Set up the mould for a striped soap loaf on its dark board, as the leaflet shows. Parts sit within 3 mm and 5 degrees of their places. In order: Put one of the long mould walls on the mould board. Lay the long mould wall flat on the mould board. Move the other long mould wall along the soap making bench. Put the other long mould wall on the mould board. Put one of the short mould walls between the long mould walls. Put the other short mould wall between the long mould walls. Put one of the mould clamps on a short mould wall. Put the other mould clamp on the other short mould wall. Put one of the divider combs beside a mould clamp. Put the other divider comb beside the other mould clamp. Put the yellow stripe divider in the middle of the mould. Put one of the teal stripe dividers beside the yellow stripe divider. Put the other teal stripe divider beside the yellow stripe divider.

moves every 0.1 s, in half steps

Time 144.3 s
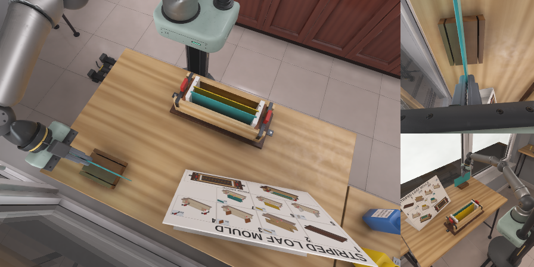C571 R422640279540590481541501591002e419586378

R518398509498500500500
R531398515
R550412527
R570432536498500498500
R583458544
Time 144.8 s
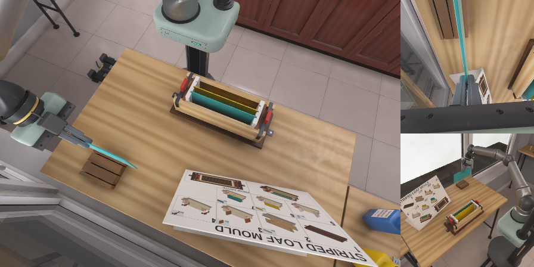C571 R435617286540589479541503591002e421569387

R590480548e496444556
R594494548e499452549
R595500550502500498500
R597502551
R597500549
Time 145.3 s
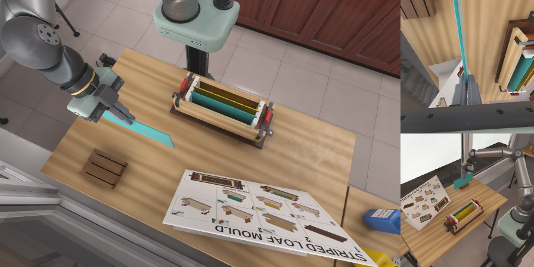C571 R461616301541589480541502591002e422554400

R595500550
R597500549
R595500550500500498500
R595500550
R597500549502498498500e527472515
